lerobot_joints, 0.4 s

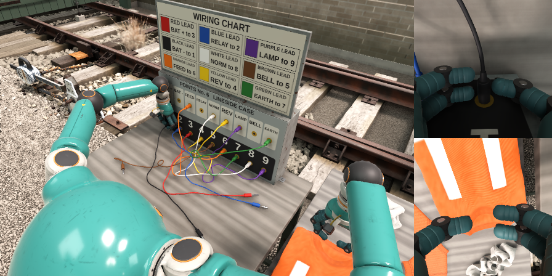R joints 104 112 -67 108 110 -98 -56, 394 -448 1034, -1 0 -100, 18 98 0, 21, tips 0 -20 129, 12 18 131, -12 19 130. L joints 102 71 -79 68 -83 80 104, 627 385 897, 10 0 -100, 9 100 1, 17, tips 0 18 129, 12 -16 130, -12 -17 130. Torso joints 413. Base. Camera -148 -446 1705, 63 48 -62, 61 -79 1
{"right_j1.pos": 103.7, "right_j2.pos": 111.7, "right_j3.pos": -66.8, "right_j4.pos": 108.1, "right_j5.pos": 110.5, "right_j6.pos": -98.5, "right_j7.pos": -55.7, "right_grip.pos": 17, "right_thumb_x.pos": 0.0, "right_thumb_y.pos": -19.8, "right_thumb_z.pos": 129.5, "right_index_x.pos": 11.5, "right_index_y.pos": 18.3, "right_index_z.pos": 130.5, "right_middle_x.pos": -11.5, "right_middle_y.pos": 18.9, "right_middle_z.pos": 130.4, "left_j1.pos": 102.4, "left_j2.pos": 71.2, "left_j3.pos": -79.2, "left_j4.pos": 67.6, "left_j5.pos": -83.2, "left_j6.pos": 80.3, "left_j7.pos": 104.2, "left_grip.pos": 14, "left_thumb_x.pos": 0.0, "left_thumb_y.pos": 17.8, "left_thumb_z.pos": 129.3, "left_index_x.pos": 11.5, "left_index_y.pos": -16.3, "left_index_z.pos": 130.2, "left_middle_x.pos": -11.5, "left_middle_y.pos": -16.6, "left_middle_z.pos": 130.3, "t1.pos": 413.4, "forward.pos": 0.0, "left.pos": 0.0, "turn_left.pos": 0.0}

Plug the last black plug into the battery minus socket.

{"right_j1.pos": 103.7, "right_j2.pos": 111.8, "right_j3.pos": -66.8, "right_j4.pos": 108.1, "right_j5.pos": 110.5, "right_j6.pos": -98.4, "right_j7.pos": -55.7, "right_grip.pos": 17, "right_thumb_x.pos": 0.0, "right_thumb_y.pos": -20.2, "right_thumb_z.pos": 130.1, "right_index_x.pos": 11.5, "right_index_y.pos": 19.0, "right_index_z.pos": 130.6, "right_middle_x.pos": -11.5, "right_middle_y.pos": 19.4, "right_middle_z.pos": 130.6, "left_j1.pos": 102.5, "left_j2.pos": 71.6, "left_j3.pos": -79.2, "left_j4.pos": 68.0, "left_j5.pos": -83.2, "left_j6.pos": 80.4, "left_j7.pos": 104.4, "left_grip.pos": 17, "left_thumb_x.pos": 0.0, "left_thumb_y.pos": 20.8, "left_thumb_z.pos": 129.3, "left_index_x.pos": 11.5, "left_index_y.pos": -19.3, "left_index_z.pos": 130.2, "left_middle_x.pos": -11.5, "left_middle_y.pos": -18.6, "left_middle_z.pos": 130.3, "t1.pos": 413.4, "forward.pos": 0.2, "left.pos": 0.0, "turn_left.pos": 0.0}
